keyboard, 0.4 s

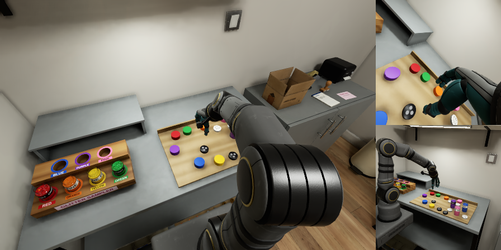R 57 494 478, -1 100 -1, -37 0 93, 55, tips 12 5 105, 18 73 106, 4 73 106. Base. Camera 1485, 0 71 70, 100 0 0

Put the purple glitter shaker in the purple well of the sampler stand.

> d92 f10 w39 e12
